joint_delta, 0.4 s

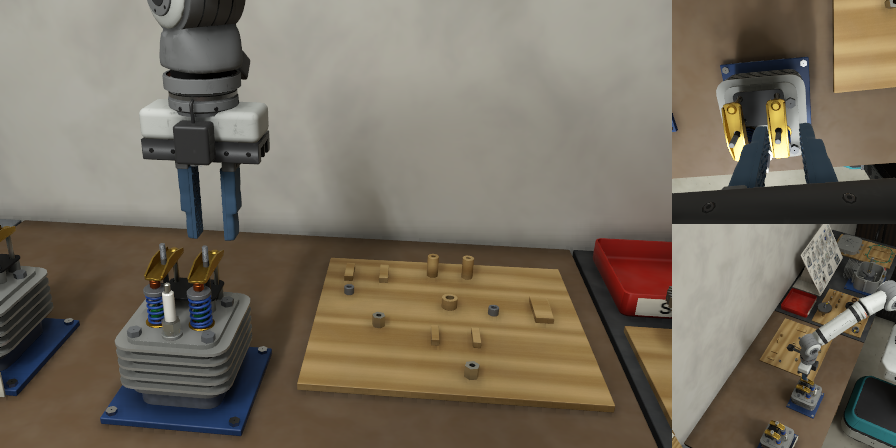R joints -51 38 78 0 64 50, 457 485 182, 0 0 -100, 0 -100 0, 26. Torso joints 534. Base. Camera -137 285 450, 91 12 -40, 13 -99 0

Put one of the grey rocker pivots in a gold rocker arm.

R582543465500492418496 B500500500
